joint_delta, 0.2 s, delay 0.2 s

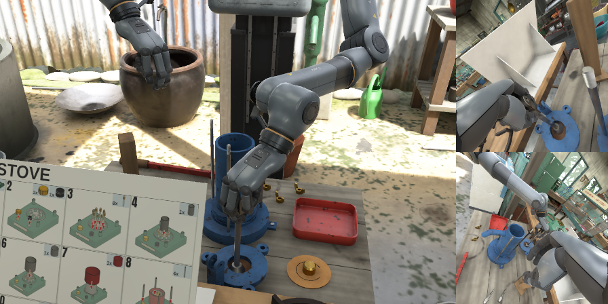R joints 113 95 -129 137 89 -24 4, 470 -186 342, -1 1 -100, 60 80 0, 23, tips 17 27 123, 25 66 124, 6 67 124, -13 40 66. L joints 40 19 -39 71 38 -51 1, 687 43 177, 4 -3 -100, -79 61 -6, 0, tips 17 -43 122, 25 -63 124, 6 -56 123, -14 -43 56. Torso joints 672. Base. Camera 1312 126 685, -85 -15 -51, -17 98 0

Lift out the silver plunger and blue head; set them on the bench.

R500503499503496500502500t500500500i500500500m500500500r500500500 L496502501506497503501500t505470483i499517494m500513493r500500500 B500500500
